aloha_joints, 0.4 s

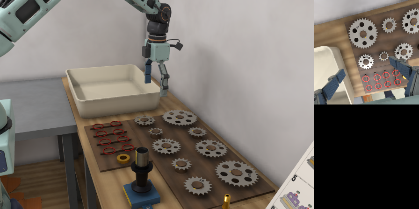R joints -21 47 4 73 -3 61 24, 584 239 158, -1 0 -100, 2 -100 0, 138. Torso joints 433. Base. Camera 171 -753 574, 36 84 -41, 93 -38 3
[-0.367, 0.816, 0.068, 1.269, -0.056, 1.071, 0.422, 1.00, 0.433, 0.000, 0.000, 0.000]

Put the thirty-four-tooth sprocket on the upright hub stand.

[-0.326, 1.105, 0.062, 0.940, -0.061, 1.099, 0.359, 1.00, 0.433, 0.000, 0.000, 0.000]
